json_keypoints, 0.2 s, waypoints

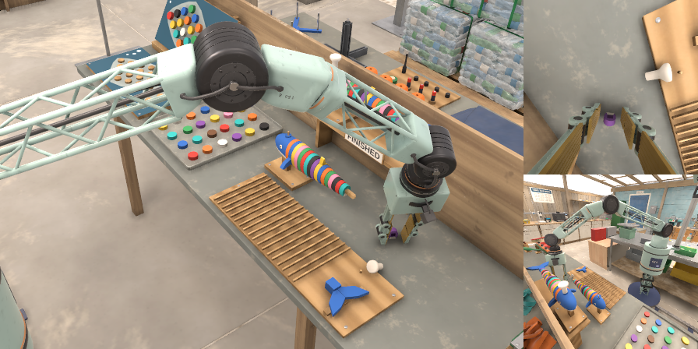R 700 -799 20, 22 14 -97, -52 85 0, 46. Base. Camera -339 -918 1027, 70 33 -63, 43 -90 0
{"arm": {"points": [673.1, -815.4, 135.8, 716.8, -827.4, 19.9, 682.2, -770.9, 19.9]}, "base": [0.0, 0.0, 0.000]}

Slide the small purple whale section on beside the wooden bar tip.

{"arm": {"points": [673.3, -815.3, 135.8, 706.7, -810.7, 19.9, 692.5, -787.5, 19.9]}}
